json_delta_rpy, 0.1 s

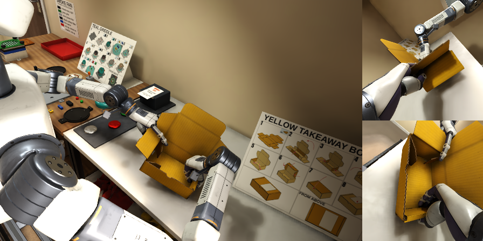R 525 -124 825, -1 5 -100, -1 100 5, 21, tips 8 22 124, 21 56 124, 4 60 125, -12 68 122, -22 68 109. L 470 61 904, 16 -31 -94, -50 79 -35, 0, tips 35 -80 95, 29 -110 122, 5 -43 67, -10 -38 59, -22 -38 54. Base. Camera 72 -609 1575, 50 64 -59, 81 -58 6

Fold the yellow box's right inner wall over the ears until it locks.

{"right": {"grip": 0.06}, "left": {"middle": {"middle_x": 0.0, "middle_y": 0.8, "middle_z": -1.0}}}
